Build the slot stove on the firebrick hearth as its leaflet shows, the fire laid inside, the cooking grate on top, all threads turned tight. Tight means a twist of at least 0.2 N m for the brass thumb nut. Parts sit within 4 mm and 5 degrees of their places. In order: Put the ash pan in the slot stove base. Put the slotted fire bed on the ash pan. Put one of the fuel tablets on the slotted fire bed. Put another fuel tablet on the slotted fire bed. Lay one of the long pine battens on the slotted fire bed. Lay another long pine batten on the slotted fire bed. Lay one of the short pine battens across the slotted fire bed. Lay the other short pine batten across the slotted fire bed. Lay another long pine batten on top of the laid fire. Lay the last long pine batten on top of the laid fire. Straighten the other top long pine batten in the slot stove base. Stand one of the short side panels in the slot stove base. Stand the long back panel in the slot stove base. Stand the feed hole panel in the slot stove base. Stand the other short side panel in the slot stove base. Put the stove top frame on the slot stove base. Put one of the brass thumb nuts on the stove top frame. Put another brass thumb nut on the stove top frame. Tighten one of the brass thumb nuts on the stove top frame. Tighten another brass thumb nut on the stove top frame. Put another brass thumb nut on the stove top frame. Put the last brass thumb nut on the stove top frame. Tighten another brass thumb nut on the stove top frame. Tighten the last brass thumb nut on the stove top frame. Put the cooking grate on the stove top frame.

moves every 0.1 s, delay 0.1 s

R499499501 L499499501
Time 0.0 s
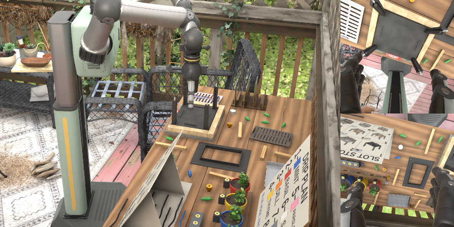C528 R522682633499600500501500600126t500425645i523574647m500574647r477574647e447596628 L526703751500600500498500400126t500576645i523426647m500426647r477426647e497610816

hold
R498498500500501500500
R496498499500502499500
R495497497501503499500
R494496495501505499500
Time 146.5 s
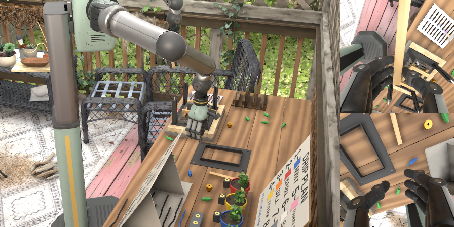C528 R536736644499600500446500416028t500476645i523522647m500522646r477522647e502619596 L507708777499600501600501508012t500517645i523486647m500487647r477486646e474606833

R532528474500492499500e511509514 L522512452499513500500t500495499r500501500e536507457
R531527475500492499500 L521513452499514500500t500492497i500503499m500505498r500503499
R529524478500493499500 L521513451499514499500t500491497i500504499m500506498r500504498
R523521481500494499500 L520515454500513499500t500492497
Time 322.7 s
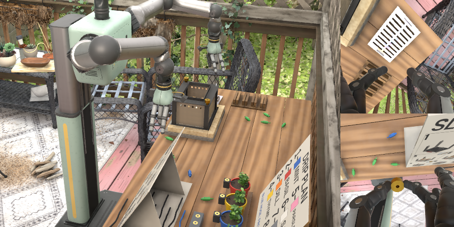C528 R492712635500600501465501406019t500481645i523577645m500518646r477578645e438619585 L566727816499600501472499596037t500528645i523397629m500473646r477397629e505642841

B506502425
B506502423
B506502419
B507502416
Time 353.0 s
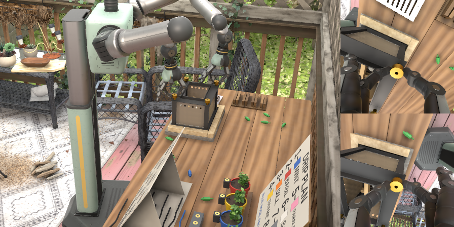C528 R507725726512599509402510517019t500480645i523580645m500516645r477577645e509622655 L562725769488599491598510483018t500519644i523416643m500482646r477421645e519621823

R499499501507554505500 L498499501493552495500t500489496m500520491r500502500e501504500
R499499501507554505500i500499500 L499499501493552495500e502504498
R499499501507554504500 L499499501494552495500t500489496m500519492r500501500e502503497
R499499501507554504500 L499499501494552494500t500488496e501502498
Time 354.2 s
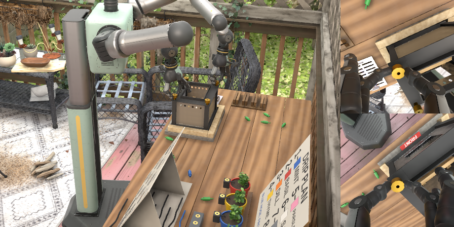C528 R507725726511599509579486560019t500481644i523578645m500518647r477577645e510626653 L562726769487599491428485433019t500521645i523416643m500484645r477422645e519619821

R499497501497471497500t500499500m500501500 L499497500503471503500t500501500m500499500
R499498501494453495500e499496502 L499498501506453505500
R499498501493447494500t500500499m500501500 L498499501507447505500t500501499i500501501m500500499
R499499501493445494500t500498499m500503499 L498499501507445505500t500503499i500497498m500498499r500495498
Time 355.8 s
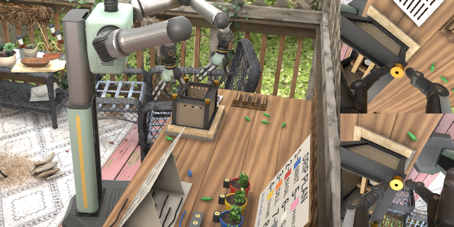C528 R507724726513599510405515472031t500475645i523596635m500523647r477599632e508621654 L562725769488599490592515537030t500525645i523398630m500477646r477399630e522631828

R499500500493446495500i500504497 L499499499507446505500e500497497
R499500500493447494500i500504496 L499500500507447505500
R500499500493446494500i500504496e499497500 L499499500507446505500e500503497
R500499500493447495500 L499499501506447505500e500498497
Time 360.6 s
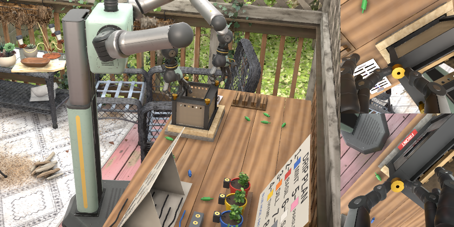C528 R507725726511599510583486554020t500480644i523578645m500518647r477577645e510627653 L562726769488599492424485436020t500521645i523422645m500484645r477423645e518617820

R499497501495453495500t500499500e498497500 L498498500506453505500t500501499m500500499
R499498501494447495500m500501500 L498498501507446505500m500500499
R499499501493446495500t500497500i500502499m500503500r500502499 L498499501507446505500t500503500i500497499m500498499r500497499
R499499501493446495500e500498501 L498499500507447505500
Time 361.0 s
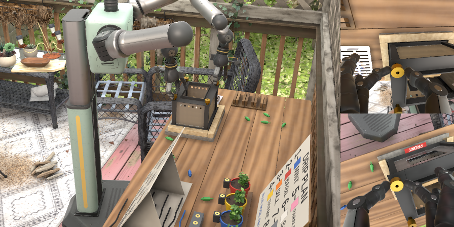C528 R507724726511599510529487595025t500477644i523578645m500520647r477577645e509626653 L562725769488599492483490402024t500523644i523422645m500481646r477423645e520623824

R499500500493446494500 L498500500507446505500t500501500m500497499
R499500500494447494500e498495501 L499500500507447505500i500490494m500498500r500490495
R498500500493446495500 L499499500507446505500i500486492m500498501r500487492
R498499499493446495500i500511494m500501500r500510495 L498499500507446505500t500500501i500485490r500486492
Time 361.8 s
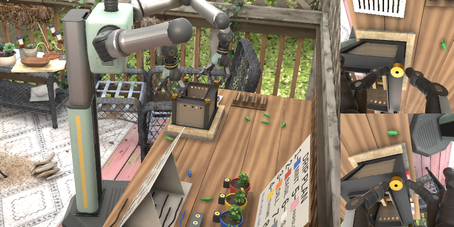C528 R507724726511599509403508522030t500475644i523593637m500523647r477594636e509623654 L562725769486599491599513489030t500525645i523400632m500477646r477401633e522630826

R499500500493447494500t500500501i500508494r500506495 L499499500507447505500e501503498
R499499500493446494500 L499499501507446505500e501500496
R499499500493446495500i500502498 L499499501507446505500
R499499499494447495500r500502498e499498499 L499499500507447505500e500502497
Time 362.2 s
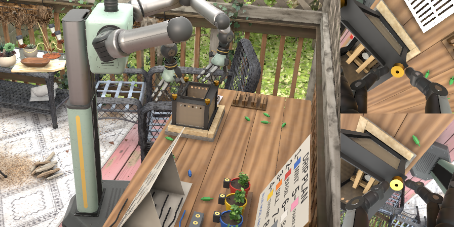C528 R507724726511599509418515445031t500475645i523602630m500523647r477601631e509621655 L562725769486599491575516564030t500525645i523398629m500477646r477397629e522631827

R499500499493445495500 L499500500507445506500e501501497
R499499500494446495500i500502498 L499499499507446505500e500498497
R499499501494446495500i500503497 L499499500507446505500
R499499500493446494500 L499499501507447505500e501502498
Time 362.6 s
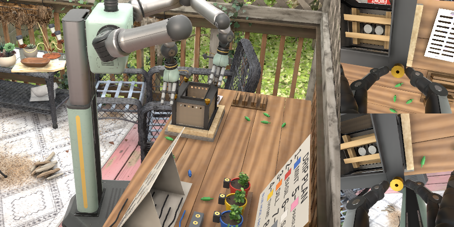C528 R507724726511599510484511402030t500475645i523600631m500523647r477601631e508620655 L562725769487599491504510599030t500525645i523398629m500477646r477398629e522631827

R500499500493445494500 L499500501507446505500e500499498
R499499500493447495500 L499499500507447505500e501501497
R499500500493446495500 L499499500507445505500e501502498
R499500501494446495500 L499500501507446505500e501503499
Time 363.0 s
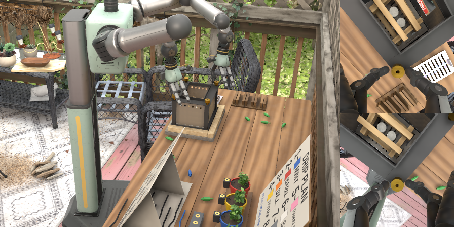C528 R507724726512599509562500421030t500475645i523600631m500523647r477601631e508619655 L562725769487599491430498571030t500525645i523398629m500477646r477398629e522631827

R499500501494446495500t500504500i500502498m500496500r500502498 L499501501507446505500t500496499m500502500
R499501501493446495500t500506500m500494500e500498501 L499501501507446505500t500494499m500505500e502505499
R499501501494456496500t500503500m500497500 L499501501506456504500
R499500500497476498500t500507498i500502498m500490497r500501499 L498500500503476502500t500499500m500505500e501502498
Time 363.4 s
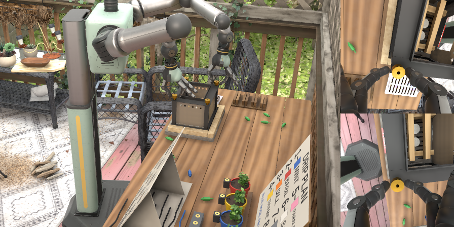C528 R507725726512599510599489489024t500478645i523600632m500519647r477601631e508618656 L562726769488599491401487500025t500522645i523398629m500479646r477398629e522633827

R499500500499492499500t500513495i500499501m500482492r500498502 L499499500t500495498m500507497
Rt500514495i500495504m500480492r500494505 L499499500500499500500t500487495i500503503m500517492r500503503
Ri500493505r500492506 Lt500480492i500506505m500526487r500507506
Ri500493505r500492506 Lt500479491i500506505m500526487r500508506
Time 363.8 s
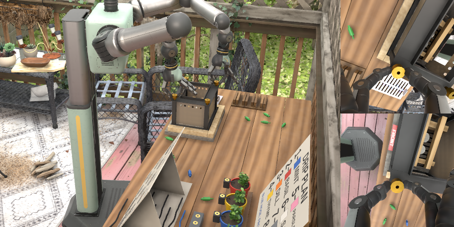C528 R507725726512599510599488503020t500480645i523596635m500517646r477597634e508618656 L562726769488599491402487485020t500521644i523399631m500483645r477399631e522633827

Ri500493505r500494504 Lt500478490i500506505m500528486r500507506
R499499500500501500500i500493504r500494504 L499498500499502500500t500479491i500506505r500506505
R499499500503518502500 L500498500497518498500i500506505r500507504
R499499499505540503500t500512496i500496503m500482493r500494503e500502497 L500498500495539496500i500506504r500505504e499490493
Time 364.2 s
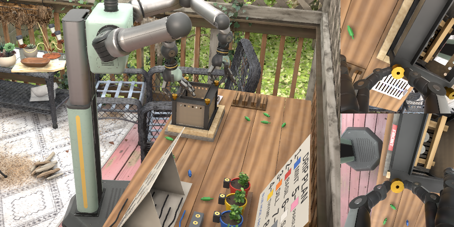C528 R507725726512599510599488502019t500480645i523589640m500517646r477590639e508618656 L562726769488599491402486487019t500520644i523405636m500484645r477406637e522633828

R499499499506552504500i500494503 L499498499494552495500
R498499499507553505500t500511496i500495502m500483494r500496502 L499498499493554495500t500480491m500526487
R498499500507554505500i500499500m500484494r500495502e500503497 L499498499493555494500e499486491
R498499500507554505500i500498501r500495502 L499498499493554494500
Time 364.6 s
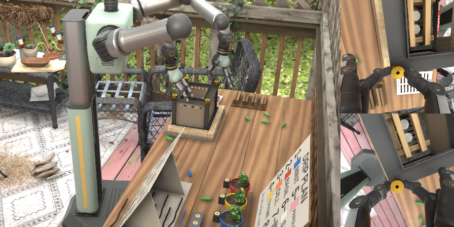C528 R507725726512599510578497438019t500480645i523582644m500517646r477584642e508620655 L562726769487599491415494553018t500519644i523414642m500484645r477413642e521629826

R498499500507554505500i500496502m500485494 L499498499493554494500
R497499500507554506500t500510496i500496502r500497501e500503498 L499498499493555494500t500482493
R497500500507554506500m500485495r500498501 L499498499493555495500
R497500501507554505500t500512495i500499500m500484494 L499498499493555495500e500499496
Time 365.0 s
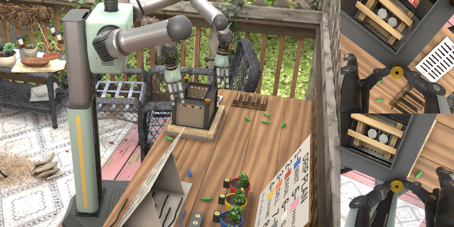C528 R507725726512599509509508401019t500480645i523579645m500517646r477579644e508621655 L562726769487599491480506598018t500518643i523415643m500483646r477413642e520623823

R497499501507554505500t500513495m500482494 L499499499493554494500t500484493
R497499501507553505500t500514495i500499500m500482493e500502498 L498499499492553495500e501501500
R498499502508554505500t500515494m500481493 L498499499493554495500t500485494m500526487e501503501
R498499502508554505500t500515494m500482493 L498499499493554495500
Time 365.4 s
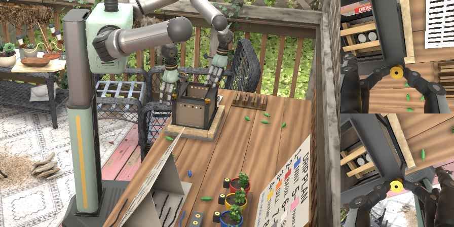C528 R507725726511599509427514433019t500480645i523578645m500516645r477578645e509622655 L562726769487599492565514574018t500518643i523415643m500482646r477413642e520621822

R498499502507555505500m500483494 L498499500493555495500e501502499
R498499502507554505500t500514495 L498499500493554495500m500527486e502506502
R499499502507553504500 L498499500492553496500
R499499502507553504500e500502498 L498499501493554496500e500501498
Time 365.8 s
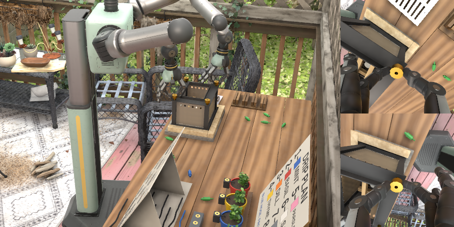C528 R507725726511599509401511499019t500480645i523577645m500516645r477577645e509623654 L562726769488599492599513512018t500518643i523415643m500482646r477413642e520622823

R499499502507554505500 L498499501493554495500e502505500
R499499502507554505500t500513495m500484495 L498499501493554495500
R499499502507554505500m500485495 L499499501493554495500e501501498
R499499502507554505500t500512496m500486495 L499499501493554495500e501503499
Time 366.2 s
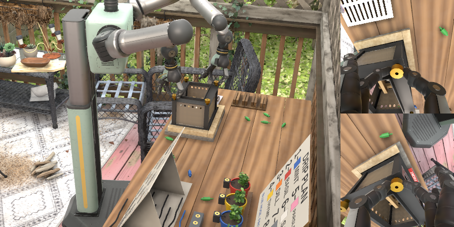C528 R507725726511599510431501572019t500480645i523577645m500517646r477577645e509624654 L562726769488599491576504435018t500518643i523415643m500483646r477413642e519621823

R499499502507555505500t500510496m500487495 L499499501493555495500e501503499
R499499502507554505500t500509497m500489496 L499499501493554494500e501502499
R499500501507554505500t500508497m500490496 L500499501493554494500t500482493m500527487e501501499
R499499501507554505500 L500499500493554495500e500499497
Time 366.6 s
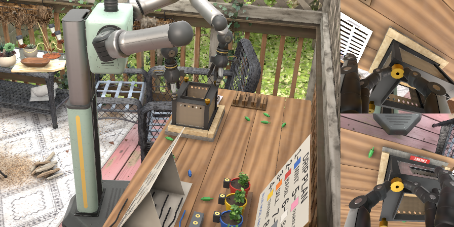C528 R507725726511599510514489598019t500480645i523577645m500517647r477577645e510626653 L562726769488599491496491400018t500520644i523415643m500484645r477413642e520621823

R500499501507554505500m500490496 L500499500493555495500
R500499501507553505500t500506498m500491497e500504498 L500499500493553495500t500483493m500522490
R500499501505535503500t500503500m500496499 L499498500495535497500t500493498i500498499m500509497r500499500
Rt500499500m500501500 Lt500500499i500499500m500500501
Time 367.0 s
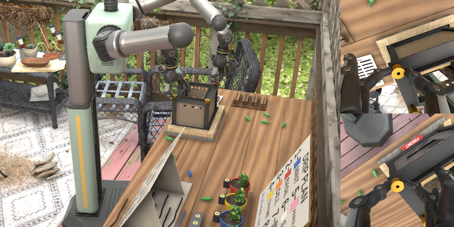C528 R507725726511599510579485559020t500481644i523577645m500518647r477577645e510627653 L562726769488599492427486433018t500520645i523415643m500484644r477413642e518618820

R499498502498485498500 L499497500501485502500t500500499m500499500
R499497501495460496500t500499500m500501500 L499497500504460504500t500500499
R499498501494448495500m500501500e498496500 L498498501506448505500t500500499i500501500m500500499
R499499500493445494500t500499500m500502500 L498499501507445505500t500502500i500498499m500499500
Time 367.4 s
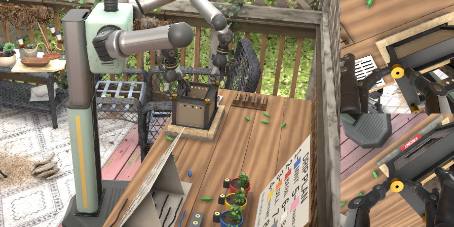C528 R507724726511599510555485582024t500478645i523577645m500519647r477577645e509626653 L562725769488599491453486413024t500522645i523415642m500481645r477413641e519621823

R499499500493447494500t500497499m500504499 L498499501507447505500t500502500m500499500
R499499501493447495500m500503500e500497500 L498499501507446505500
R498499501493446495500 L498499500507446505500i500497498m500499500r500497498
R498499500493446495500t500499500m500501500 L498500500506447505500
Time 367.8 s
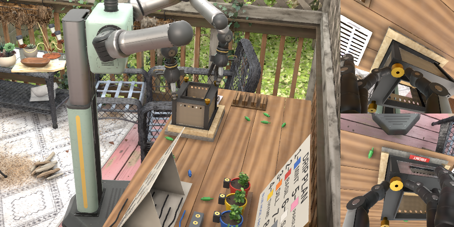C528 R507724727511599510478493597030t500475644i523577645m500522647r477577645e509624654 L562725769488599491533496406026t500524644i523413641m500480645r477413641e521627826

R498500499493446495500i500508496m500501500r500508496e499497499 L499500500506447505500i500495496m500499500r500494496
R499500500494446495500i500514492r500514492 L499499500507446505500i500491493m500498501r500491493e503509498
R499499500494447495500i500514492r500514492 L498499500507447506500t500501500i500493495m500498501r500490492e502503496
R499499500493447495500i500513491r500513491 L498499499507447505500i500487489m500498501r500491493e501499495
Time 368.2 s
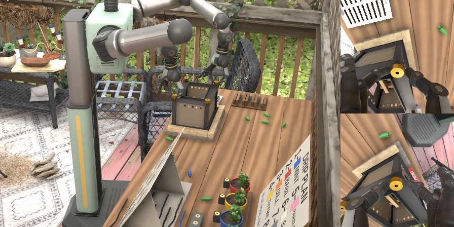C528 R507724726511599510414505550031t500475644i523586641m500523647r477586641e509623654 L562725769488599491591507459028t500524644i523410639m500479646r477406636e522631827

R498500499493447494500i500510493r500510493 L499499499507447505500i500489491r500494495e501501496
R499500500493445494500i500508494r500508494 L499499500507446505500i500492493m500499500e501501496
R499499500493446495500 L499499500506446505500i500494495m500499500e501502497
R499499500493447495500i500504497r500504497 L499499499506446505500r500499499e501500496
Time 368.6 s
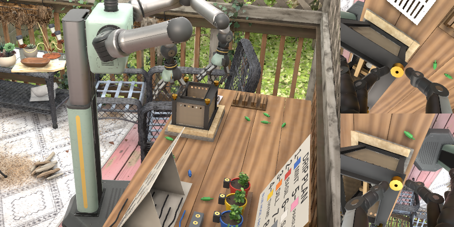C528 R507725726512599509405514472031t500475644i523598632m500523647r477598632e509622655 L562725769488599492592514537030t500525644i523402633m500477646r477399630e522631827

R499499499493446495500i500503498r500503498 L499499500507445505500
R499499500494446495500i500503498r500503498 L499499500507446505500e501501497
R499499500494446495500 L499500500506447505500i500499499e500499498
R500499500493446494500 L499499500506446505500e500498498
